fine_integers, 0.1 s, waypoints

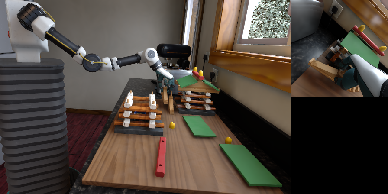R 655 -394 99, 0 0 -100, 89 -45 0, 15, tips 15 31 124, 23 61 125, 7 61 125, -10 40 59, -21 40 54. Base. Camera 39 -1290 366, 46 84 -28, 88 -46 6
65504,-39403,9888,26756,16405,0,1450,1529,3147,12398,2338,6111,12512,697,6085,12534,-958,4045,5943,-2118,3982,5362,0,0,0

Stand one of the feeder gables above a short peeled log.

60602,-42545,13564,23715,20618,9,0,1784,5362,11553,2165,5045,12137,578,5066,12071,-962,4099,5766,-2112,4075,5201,-59,-39,-1
